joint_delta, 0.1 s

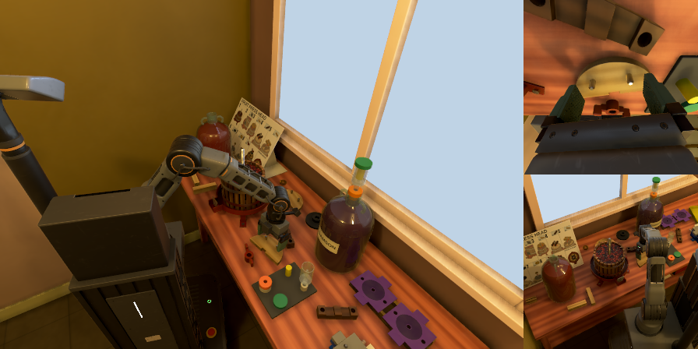R joints 100 30 99 -5 57 -37, -30 -445 49, -6 11 -99, -86 -51 -1, 94. Torso joints 360. Base. Camera -679 -255 874, 77 -18 -61, -21 -98 2

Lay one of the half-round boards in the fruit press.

R500514508493479506460
